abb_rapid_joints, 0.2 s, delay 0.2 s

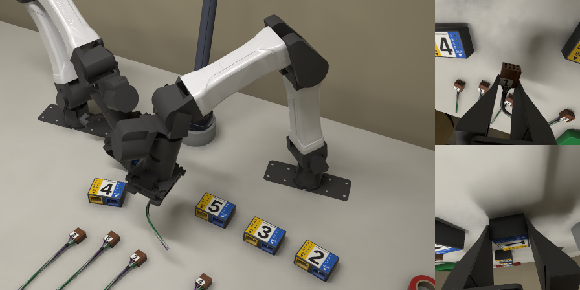R joints 59 -27 151 28 78 -22, 156 -103 872, 6 51 -86, -99 10 -1, 50. L joints 47 13 98 55 87 42, 274 15 935, 12 -20 -97, 11 98 -19, 22. Camera 942 326 1775, -69 -20 -69, -31 95 4
T_ROB_R: MoveAbsJ [58.8,-27.5,150.7,27.9,77.8,-22.4], vmax, fine, tool0;
T_ROB_R: g_MoveTo 49.7;
T_ROB_L: MoveAbsJ [47.0,13.3,98.1,55.5,87.1,41.9], vmax, fine, tool0;
T_ROB_L: g_MoveTo 22.1;

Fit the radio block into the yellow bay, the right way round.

T_ROB_R: MoveAbsJ [52.2,-24.4,148.4,32.4,68.6,-41.4], vmax, fine, tool0;
T_ROB_R: g_MoveTo 39.7;
T_ROB_L: g_MoveTo 12.1;
